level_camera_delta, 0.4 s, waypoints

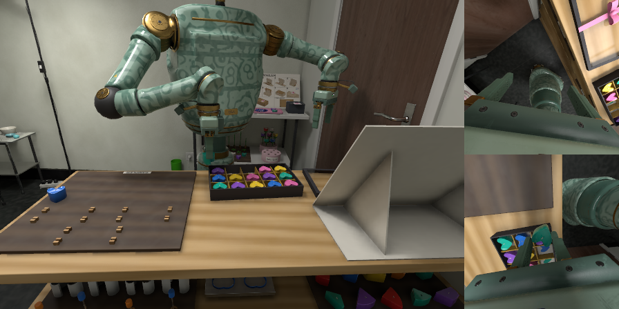R -67 273 707, 0 100 1, -17 0 99, 38. L 350 217 905, -1 100 0, -66 0 -75, 110. Base. Camera 366, 1 37 93, 100 -2 0

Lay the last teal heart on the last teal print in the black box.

R597506505501587500498 L500500500500500500500 B500500500
